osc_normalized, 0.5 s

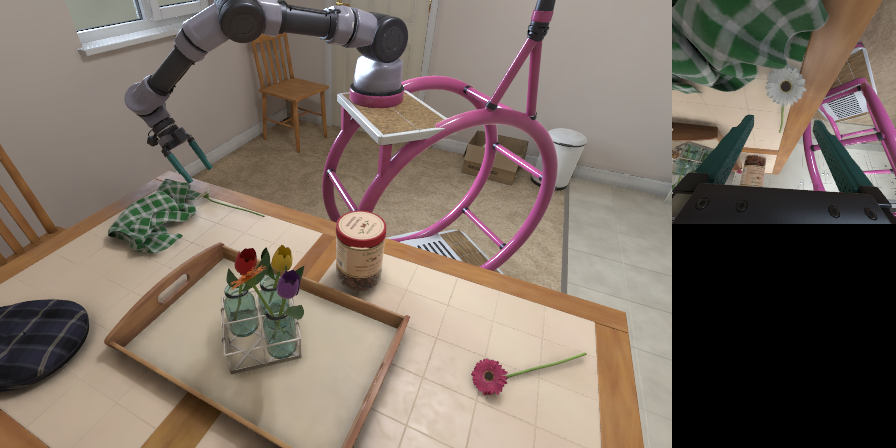R 828 -41 852, -42 39 -82, -67 -74 0, 80. Camera 747 1063 1435, -25 -75 -61, -95 31 1

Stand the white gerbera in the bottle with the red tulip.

[-0.014, 0.019, -0.134, -0.059, -0.053, -0.013, -1.00]
